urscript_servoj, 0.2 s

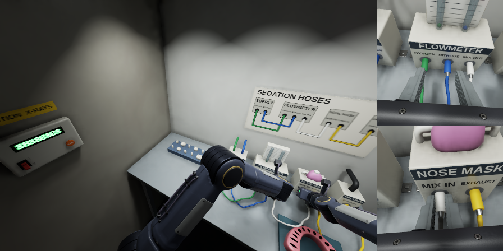R joints 19 48 6 88 16 -11 135, 689 -315 57, 78 0 -62, 0 -100 0, 14. L joints -39 63 -1 76 92 -40 101, 634 -125 127, 79 0 -61, -1 -100 0, 45. Torso joints 539. Base. Camera 53 41 717, 74 41 -53, 48 -88 0
servoj([0.3293, 0.8300, 0.1105, 1.5433, 0.2868, -0.1888, 2.3603]) # right
rq_move(222) # right
servoj([-0.6884, 1.0940, -0.0226, 1.3287, 1.6049, -0.7012, 1.7680]) # left
rq_move(150) # left
set_torso([0.539])
set_base([0.000, 0.000, 0.0000])

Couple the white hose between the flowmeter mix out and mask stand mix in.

servoj([0.3316, 0.8268, 0.1116, 1.5498, 0.2861, -0.1914, 2.3609]) # right
rq_move(185) # right
set_base([0.000, 0.000, -0.0002])
